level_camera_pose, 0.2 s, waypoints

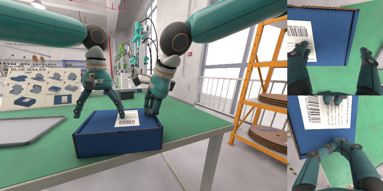R 22 143 330, -22 91 35, -14 -38 91, 0, tips 0 -3 144, 12 3 146, -12 3 146. L -150 142 309, -5 100 0, -99 -4 -13, 126, tips 0 75 146, 12 -75 146, -12 -75 146. Base. Head -9 14. Camera 237, 0 24 97, 100 0 0
R505536333478591535486462591000t500500500i500500500m500500500 L462536327495600500401496487126t500500500i500500500m500500500 B500500500 E500500

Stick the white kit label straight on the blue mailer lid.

R505537334478591534486462592000t500504498i500494497m500496499 L462537329493600500401493486126t500499499i500501501m500505502
